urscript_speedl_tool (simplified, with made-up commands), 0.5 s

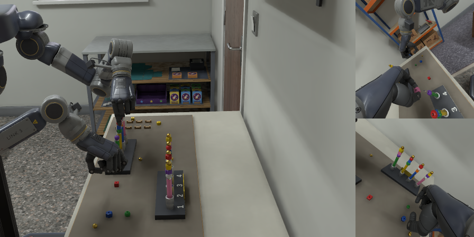R -209 572 952, 0 100 0, 100 0 1, 14, tips 17 26 106, 17 68 108, 7 44 74, -10 40 66, -21 39 59. L -202 508 1186, 1 100 0, -8 0 100, 2, tips 15 -35 125, 16 -60 126, 7 -45 64, -10 -41 58, -22 -41 52. Base. Camera 1462, -1 39 92, 100 3 0

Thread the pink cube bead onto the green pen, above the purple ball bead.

right: speedl(in_tool([0.000, 0.000, 0.000, 0.00, 0.00, 0.00]), a=5)
right: rq_move(217)
right: set_thumb([0.000, 0.000, 0.000])
right: set_index([0.000, 0.000, 0.000])
right: set_middle([0.000, 0.000, 0.000])
right: set_ring([0.000, 0.000, 0.000])
right: set_little([0.000, 0.000, 0.000])
left: speedl(in_tool([0.026, -0.002, -0.005, 0.00, 0.00, 0.13]), a=5)
left: rq_move(255)
left: set_thumb([0.000, 0.000, 0.000])
left: set_index([0.000, 0.000, 0.000])
left: set_middle([0.000, 0.000, 0.000])
left: set_ring([0.000, 0.000, 0.000])
left: set_little([0.000, 0.000, 0.000])
set_base([0.000, 0.000, 0.000])
